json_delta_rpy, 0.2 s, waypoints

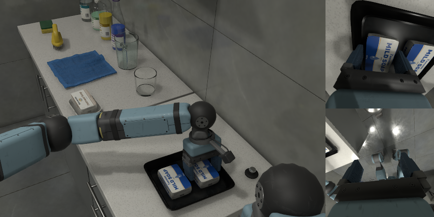R 581 66 260, 0 0 -100, 0 -100 0, 94. L 656 471 28, 4 -20 -98, -98 -18 0, 77. Camera 360 -151 770, 21 76 -61, 97 -25 2

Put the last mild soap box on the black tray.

{"right": {"position": {"x": 0.0, "y": -0.1, "z": 0.1}}, "left": {"position": {"x": 0.0, "y": 0.0, "z": 17.0}}}
